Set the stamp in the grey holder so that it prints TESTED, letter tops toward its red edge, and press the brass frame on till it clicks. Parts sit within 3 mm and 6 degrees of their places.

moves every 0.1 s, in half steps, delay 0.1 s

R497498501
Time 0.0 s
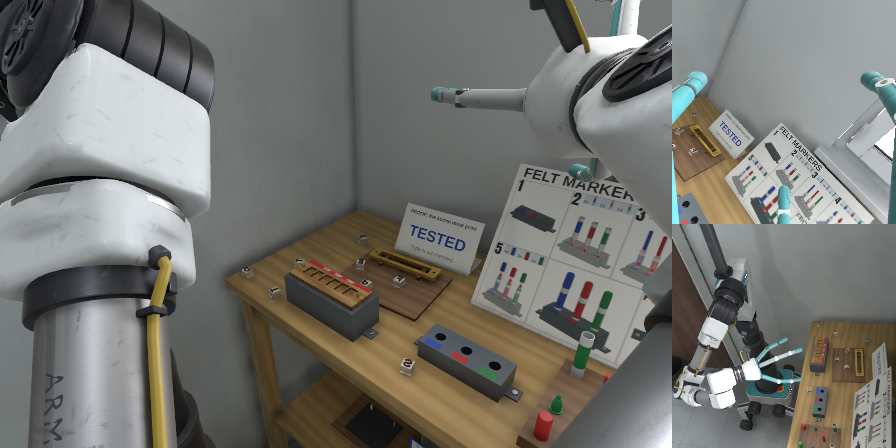C528 R551522359518514597598497482175t500404700i583548700m417548700e479569254

R501490509509500503500t500506500i495497500m505497500
R508478520525498508500t500512500i490494500m510494500
R521464530543500517500t500512500i490494500m510494500
R537454540559500524500t500511500i491495500m509495500
R553454543571504533500t500511500i490495500m510495500
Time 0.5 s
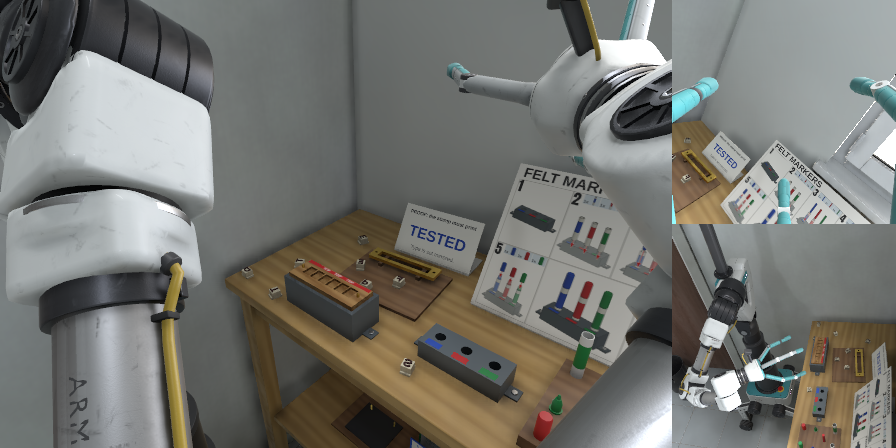C528 R555516364517493598598510484151t500419700i571541700m429541700e481577262

R567458544577506541500t500511500i491495500m510495500e504594620
R583476549576508551500t500511500i491495500m509495500e501590629
R597496558572508560500t500511500i491494500m509494500e500580637
R600522574564508566500t500511500i491494500m509494500e498568632
R593542588555506569500t500511500i490494500m509494500e500550614
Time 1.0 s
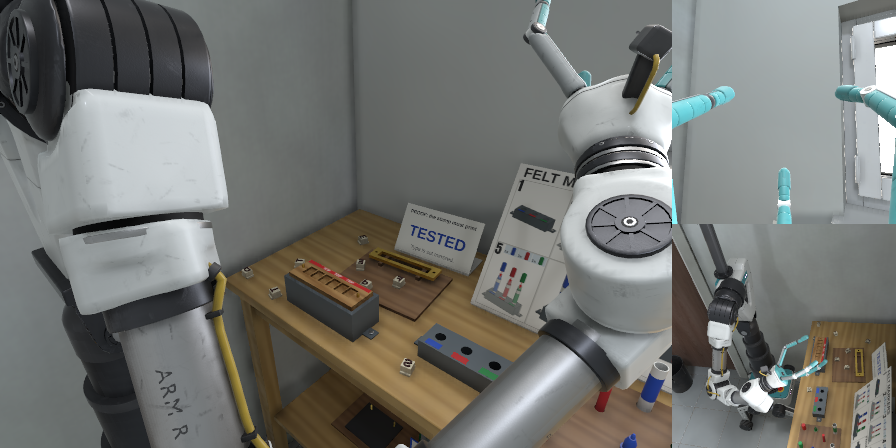C528 R576509374534451580584554497114t500438700i556532700m445532700e482596290

R574558601541502567500t500511500i490495500m510495500e503530583
R556566610528498562500t500511500i490495500m510495500e512514553
R537570616516494558500t500512500i490494500m510494500
R521570619509490554500t500512500i490494500m510494500
R503568621505488548500t500512500i490494500m510494500
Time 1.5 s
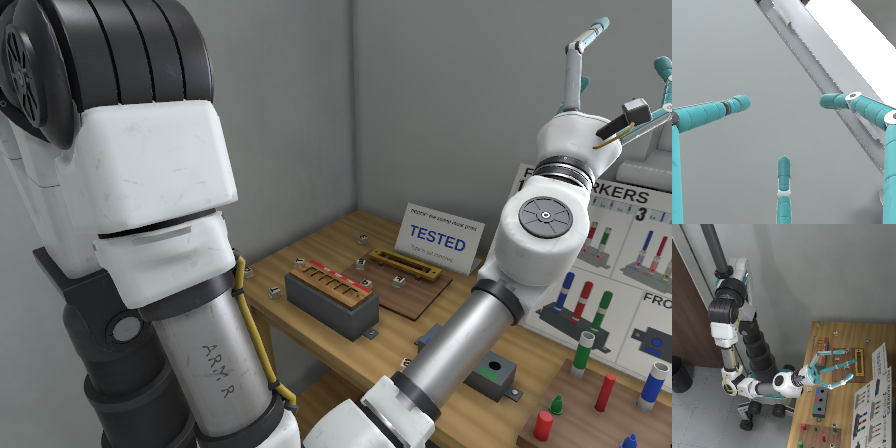C528 R590524399555456571550586515077t500457700i540523700m460523700e486599303

R490566623500486544500t500512500i489494500m511494500
R475562623497484541500t500512500i489494500m511494500
R465560621494482538500t500506500i489494500m511494500
R455558620490480535500t500506500i495497500m505497500
R447554619487480532500t500501500e598446491
